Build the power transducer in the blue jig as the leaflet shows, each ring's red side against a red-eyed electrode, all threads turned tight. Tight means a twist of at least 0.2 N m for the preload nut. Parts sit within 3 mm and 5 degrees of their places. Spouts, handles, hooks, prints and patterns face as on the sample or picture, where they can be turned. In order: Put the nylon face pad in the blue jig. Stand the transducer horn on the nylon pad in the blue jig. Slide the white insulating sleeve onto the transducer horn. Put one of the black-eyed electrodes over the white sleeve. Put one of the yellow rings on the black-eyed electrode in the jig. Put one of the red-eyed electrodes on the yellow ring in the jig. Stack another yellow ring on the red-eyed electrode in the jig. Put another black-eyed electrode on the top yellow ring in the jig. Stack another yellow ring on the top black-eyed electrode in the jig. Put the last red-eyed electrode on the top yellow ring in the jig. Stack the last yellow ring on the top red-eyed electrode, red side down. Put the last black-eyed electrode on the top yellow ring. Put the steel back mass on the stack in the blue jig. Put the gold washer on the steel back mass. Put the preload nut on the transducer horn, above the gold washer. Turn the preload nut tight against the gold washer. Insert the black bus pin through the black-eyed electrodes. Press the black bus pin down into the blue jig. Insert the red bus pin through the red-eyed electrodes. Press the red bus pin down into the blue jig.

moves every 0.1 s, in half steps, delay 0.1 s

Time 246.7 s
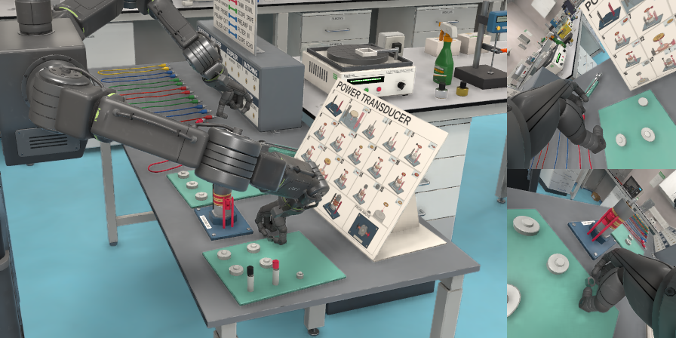C525 R516692564500600500437500578011t514523590i515556591m505537562r492534556l482533550e493613496 L493647644500600500425500434032t512491591i513430591m506463562r492466555l482467550e423570673

Ri500495500
Rt500501500
Rt500502500i500495500
Rt500503500i501495500
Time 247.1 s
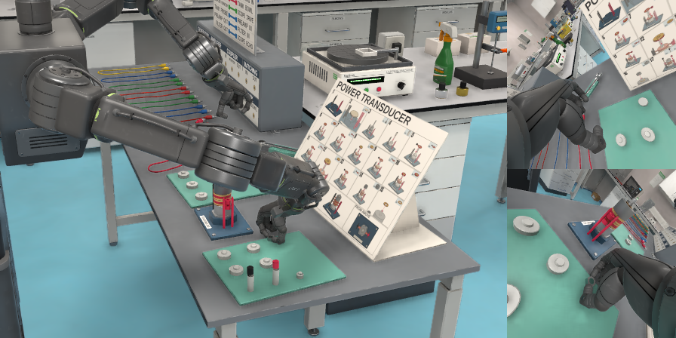C525 R516692564500600500437500578007t515525590i515551592m505537562r492534556l482533550e493613496 L493647644500600500425500434032t512491591i513430591m506463562r492466555l482467550e423570673

Rt500499500i500499500
Rt500502498i500498498m500500499r500500499
Rt501505497i501495497m500500497r500500497l501500498
R498496500t501507497i501495497 L495498503
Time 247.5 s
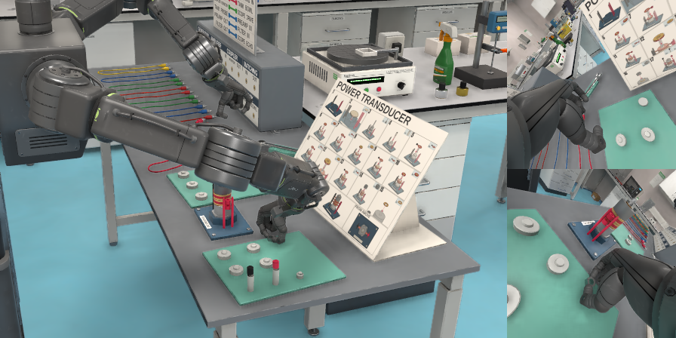C525 R516692564500600500437500578006t514525590i515550591m505537561r492534555l482533550e493613496 L493647644500600500425500434032t512491591i513430591m506463562r492466555l482467550e423570673

R498492500i501494497m500500497 L494498511
R498474500t500506498i501493497m500500497r500500498l501500498 L485498536
R496448501r500500498 L471500572e438530545
R486420507500494500500m500500497r500500498l500500498 L458500610e401552564
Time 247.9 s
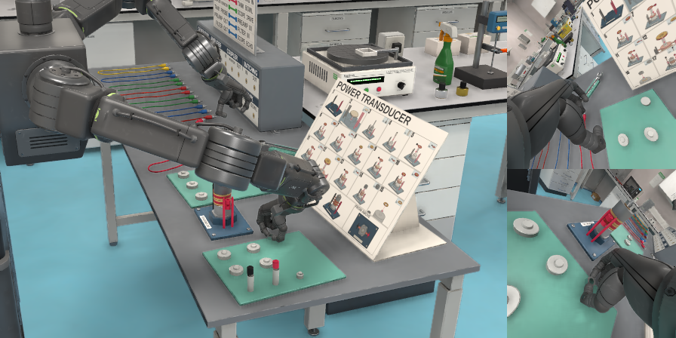C525 R516689564500600500437500578005t515526590i515550591m505537557r492534552l483533547e493611494 L492647648500600500425500434032t512491591i513430591m506463562r492466555l482467550e420571676

R471398521500486500500e508446491 L445500640e374566570
R450386537500474500500m500500498r500500498l500500498e511440506 L439500653e363572562
R425380556500460500500m500500498r500500498e513440525 L441498651e368564547
R406384571500448502500e517444548 L448500626e396554530
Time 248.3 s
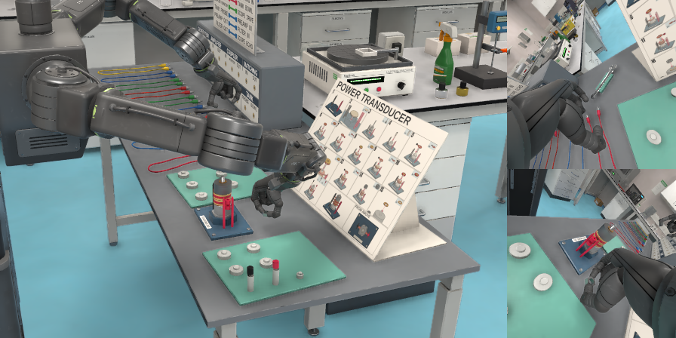C525 R512675567501600500431501573005t515526590i515550592m505537555r492533550l482533545e494605493 L485647667500600499425499434032t512491591i513430591m506463562r492466555l482467550e405578684

R392392580500440502500e517450569 L464500589e429540516
R392418580500440502500m500501499r500501499l500501499e516464583 L477500553
R402454572500446502500e512480582
R424486554500458502500
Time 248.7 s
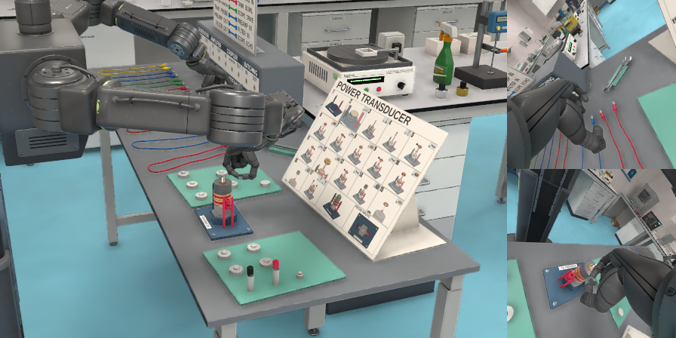C525 R496659580501600500413501549005t515526590i515550592m505537553r492534549l482534544e497596501 L479647681500600499425500434032t512491591i513430591m506463562r492466555l482467550e391586688

R448506534500472502500 L498498500
R470510518502484500500r499501499l500501499
R484508507502492500500
hold
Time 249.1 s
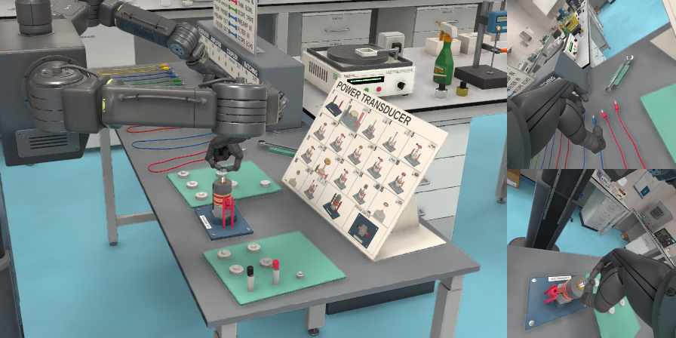C525 R488660586500600500406500535006t515526590i515550592m505538553r492535548l482535543e498596510 L479648682500600500425500434032t512491591i513430591m506463562r492466555l482467550e390586688

hold
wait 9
R501500496
hold
hold
